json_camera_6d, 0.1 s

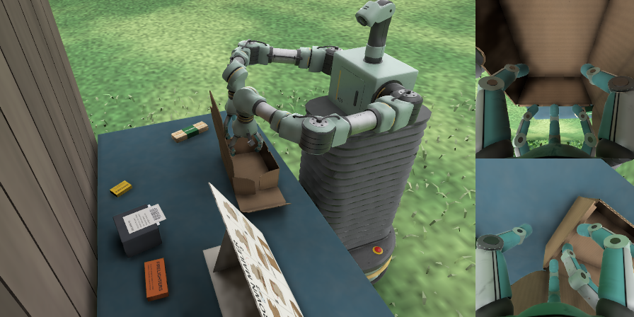R 0 -110 1388, 4 82 58, 24 55 -80, 81, tips 0 -49 146, 42 23 146, -43 23 146. L 22 -49 1333, -3 62 78, -72 53 -45, 94, tips 0 54 147, 46 -27 147, -50 -29 146. Base. Camera 853, -3 -79 -61
{"right": {"position": [0.000, -0.110, 1.388], "rotation": [0.969, -0.173, 0.177, 0.244, 0.552, -0.797], "gripper": 0.081, "thumb": [0.000, -0.049, 0.146], "index": [0.042, 0.023, 0.146], "middle": [-0.043, 0.023, 0.146]}, "left": {"position": [0.022, -0.049, 1.333], "rotation": [0.694, 0.578, -0.430, -0.720, 0.529, -0.450], "gripper": 0.094, "thumb": [0.000, 0.054, 0.147], "index": [0.046, -0.027, 0.147], "middle": [-0.050, -0.029, 0.146]}, "base": [0.000, 0.000, 0.000]}

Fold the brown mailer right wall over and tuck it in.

{"right": {"position": [-0.002, -0.118, 1.383], "rotation": [0.971, -0.171, 0.168, 0.237, 0.582, -0.778], "gripper": 0.087, "thumb": [0.000, -0.051, 0.146], "index": [0.041, 0.024, 0.149], "middle": [-0.048, 0.028, 0.148]}, "left": {"position": [0.020, -0.058, 1.321], "rotation": [0.696, 0.559, -0.451, -0.718, 0.525, -0.457], "gripper": 0.096, "thumb": [0.000, 0.057, 0.147], "index": [0.049, -0.029, 0.147], "middle": [-0.048, -0.027, 0.147]}, "base": [0.000, 0.000, 0.000]}
